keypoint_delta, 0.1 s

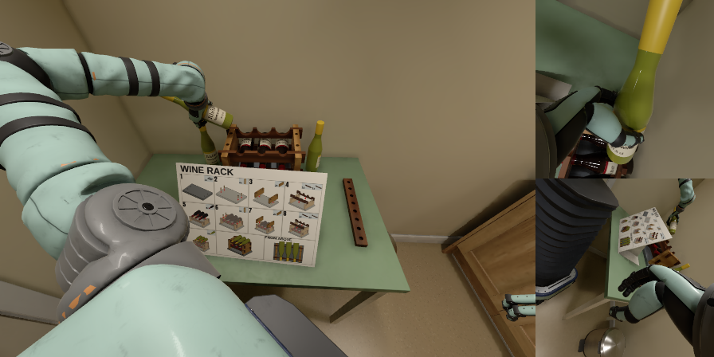R 467 447 55, 0 100 1, -82 0 57, 28, tips 13 19 104, 19 60 105, 5 60 106. L -216 338 634, 23 43 87, 52 -81 26, 51, tips 14 -11 105, 20 -74 106, 5 -75 105. Base. Head 42 46. Camera 638, -1 73 68, 100 2 0

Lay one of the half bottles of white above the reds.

R500500499504500498497500504t500500500i500500500m499501500 L526482502474512502504493501t503470493i499516499m500517497 B500500500 E500500
